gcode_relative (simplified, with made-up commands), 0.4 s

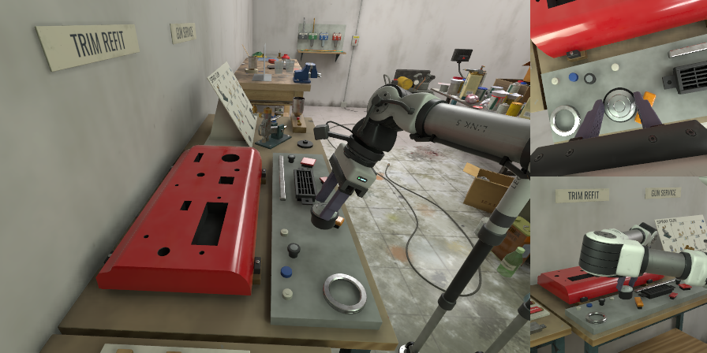R 657 30 948, 39 2 -92, 6 -100 0, 49. Base. Camera 752 481 1275, 6 -86 -51, -100 -8 3

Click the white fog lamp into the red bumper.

G91 G1 X59.0 Y-58.1 Z33.2 A0.3 B0.2 C-4.7 S39.5
